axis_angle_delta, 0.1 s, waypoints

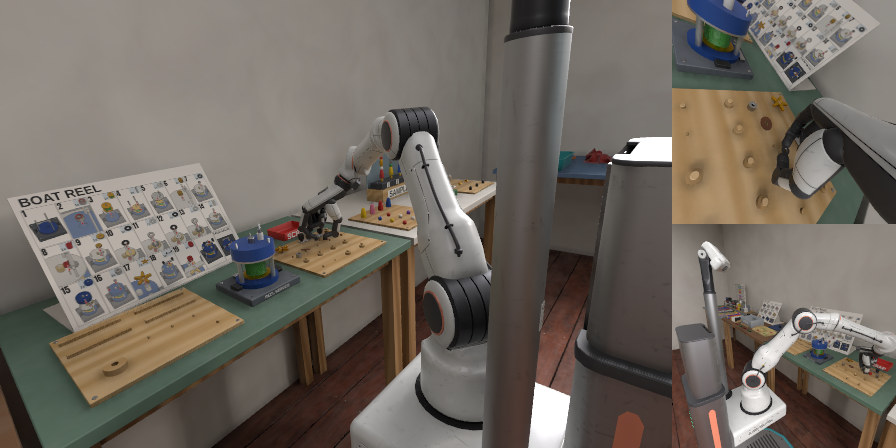R 665 -256 13, 3 3 -100, 76 65 4, 3, tips 24 49 154, 26 83 156, 9 63 90, -14 59 81, -31 59 73. Base. Camera -160 533 426, 66 -69 -30, -74 -67 -8

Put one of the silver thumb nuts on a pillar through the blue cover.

position: -0.1 1.8 2.6; rotation: -0.24 0.16 -0.96 0.8; gripper: 0.0; thumb: 0.1 0.5 -0.2; index: 0.1 -0.5 -0.2; middle: 0.0 0.1 -0.1; ring: 0.0 0.2 -0.1; little: 0.1 0.0 0.0
base: 0.0 0.0 0.0
